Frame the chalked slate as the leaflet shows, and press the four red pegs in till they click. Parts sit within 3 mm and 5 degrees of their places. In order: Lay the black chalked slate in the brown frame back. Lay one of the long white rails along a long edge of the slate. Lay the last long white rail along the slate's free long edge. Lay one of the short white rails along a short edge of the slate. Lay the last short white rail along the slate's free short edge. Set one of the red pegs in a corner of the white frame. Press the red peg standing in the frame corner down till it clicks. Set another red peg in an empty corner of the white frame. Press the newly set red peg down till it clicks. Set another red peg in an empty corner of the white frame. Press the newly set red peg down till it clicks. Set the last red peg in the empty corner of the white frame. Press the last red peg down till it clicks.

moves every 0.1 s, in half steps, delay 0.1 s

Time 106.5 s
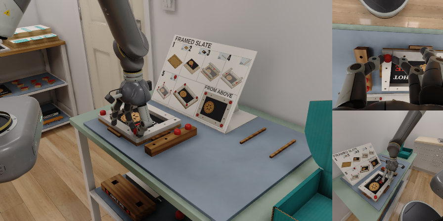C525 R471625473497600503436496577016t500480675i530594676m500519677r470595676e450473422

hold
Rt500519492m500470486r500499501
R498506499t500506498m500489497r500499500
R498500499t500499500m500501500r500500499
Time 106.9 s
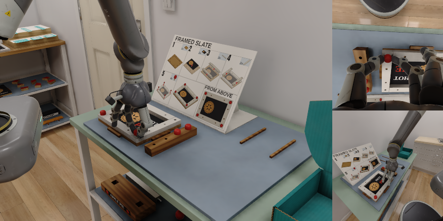C525 R471625473498600503436496577016t500480675i530594676m500519677r470595676e450474422

R498490499t500498500m500502500r500501500
R498478499t500497500m500503500r500501500
R495470504t500497500m500503500
R491472509t500496500i500509496m500503500r500508496
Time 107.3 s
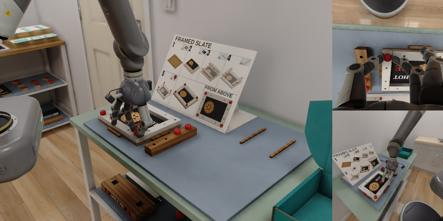C525 R471623473497600503436496577021t500477675i530594676m500522677r470596676e449472421

R484484519t500496500i500519490m500503500r500518490
R478496525500500500500i500518490r500520488
R482500522t500498501i500516490r500518488
R488500514t500498501i500513491r500512491
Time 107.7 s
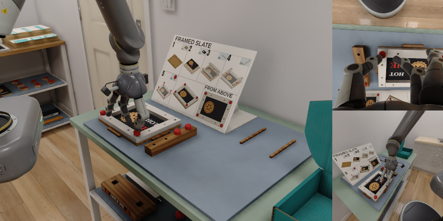C525 R468619477497600503436496577029t500473675i530610668m500525678r470611668e446470421

R495504504i500510492m500501500r500508494
R500510500i500506495r500504496
R501514498i500503497r500502498
R501518498
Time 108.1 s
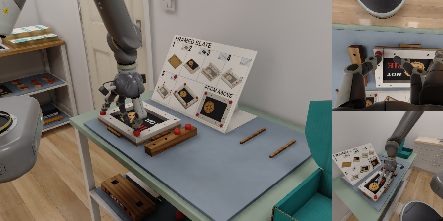C525 R467620478498600502436497577031t500472676i530623658m500526678r470623658e446471423

R500522500r500501499
R500522500
Rt500498501
R500514500
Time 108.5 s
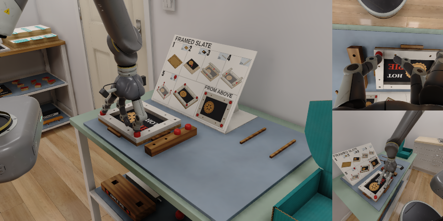C525 R467621478498600502436498577030t500473675i530624657m500526678r470624657e446472424

Rt500497502
Rt500496502
R499512502
R499502502t500495502
R500492500
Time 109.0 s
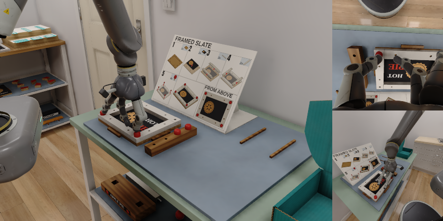C525 R467621478498600502436498577031t500472675i530624657m500526678r470624657e446472424

R501486498t500496502
R503482499t500499500
R517482498t500501499
R538482497t500502499
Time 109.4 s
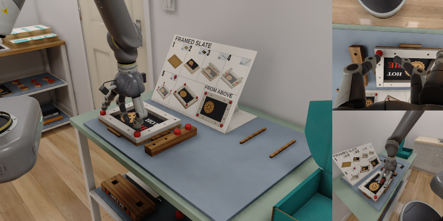C525 R467618478498600503436497577034t500469677i530624657m500526678r470624657e445471422

R559484495
R576488492t500501500
R590492492
R595496491
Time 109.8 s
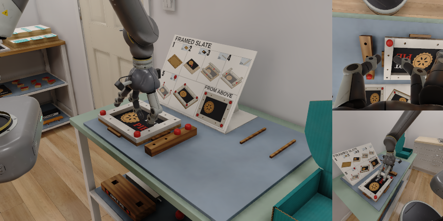C525 R481615477497600503436496577032t500471676i530624657m500526678r470624657e449472418

R590500491
R582502493
R564508495501500498500
R546514494
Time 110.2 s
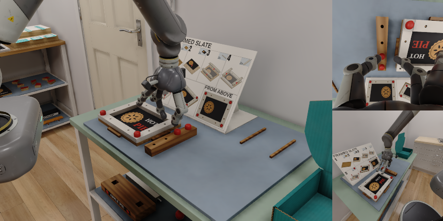C525 R502616475497600503436496577032t500471676i530624657m500526678r470624657e460479416

R523524499
R506528501
R500520500
hold
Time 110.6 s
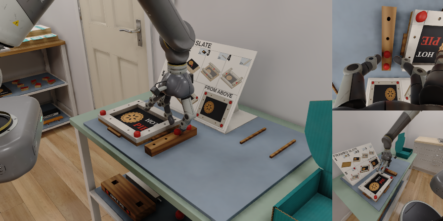C525 R505620475497600503436496577032t500471676i530624657m500526678r470624657e463482417

hold
hold
R499508502
R498516504
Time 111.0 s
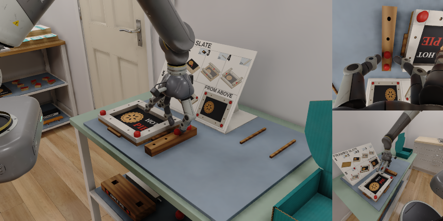C525 R505621475498600503436496577032t500471676i530624657m500526678r470624657e463482417

R501520503
R502520501
R500516500
R498510499
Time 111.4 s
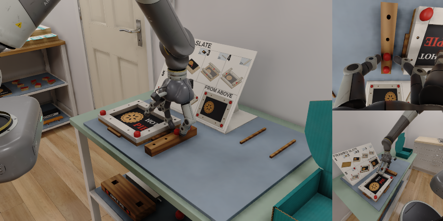C525 R505625475498600503436496577032t500471676i530624657m500526678r470624657e465484419

R498506499
hold
hold
Rt500504500m500497500
Rt500512500m500489500
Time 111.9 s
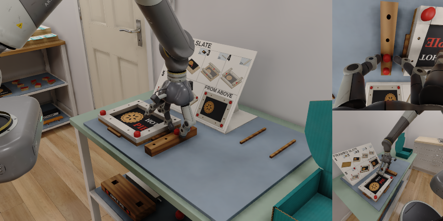C525 R505626475498600503436496577032t500471676i530624657m500526678r470624657e465485419

hold
Rt500504499m500495499r500500501
Rt500511495i500495504m500483493r500496504
Rt500521490i500493506m500468484r500493506
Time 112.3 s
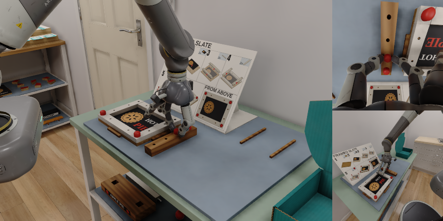C525 R505626475498600503436496577019t500478676i530624657m500520678r470624657e465485419

Rt500526487i500492506m500462479r500493506
Rt500525488i500492506r500492506
Rt500526488i500492506m500462479r500492506
Ri500492505r500492506
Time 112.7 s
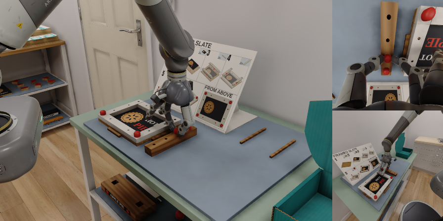C525 R505626475498600503436496577016t500479675i530615665m500519677r470615665e465485419

Ri500492505r500492505
R500496500i500492505r500492505
R500472500i500492505r500493504
R498448504i500492505r500493504
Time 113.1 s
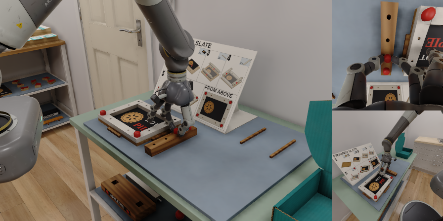C525 R504625475498600503436496577016t500479675i530605671m500519677r470606671e464484418

R491452518i500492504
R481472537
R469488560i500496502r500497501
R456492576
